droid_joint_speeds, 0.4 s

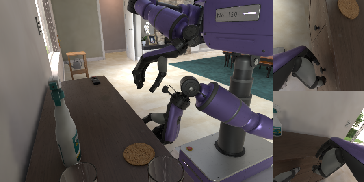R joints 110 9 -113 123 -126 104 -22, 665 -40 882, 36 9 -93, 75 -62 23, 42, tips 26 48 218, 37 116 219, 7 116 219, -22 117 213, -48 121 191. L joints 19 5 -30 113 5 -92 150, 739 59 667, 59 -65 -48, 1 -59 81, 43, tips 28 -34 218, 27 -130 219, 11 -76 128, -17 -71 113, -37 -68 104. Torso joints 364. Camera 1015 727 1192, -33 -87 -37, -93 37 -5

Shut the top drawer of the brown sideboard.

[0.00, 0.00, 0.00, 0.00, 0.00, 0.00, 0.00, 0.75, 0.000, 0.000, 0.000, 0.000, 0.000, 0.000, 0.000, 0.000, 0.000, 0.000, 0.000, 0.000, 0.000, 0.000, 0.000, -0.19, 0.11, 0.01, 0.37, 0.00, -0.15, 0.02, 0.79, -0.002, -0.012, -0.001, 0.001, 0.007, 0.000, 0.000, 0.000, 0.000, 0.000, 0.003, 0.001, 0.000, 0.000, 0.000, 0.001]
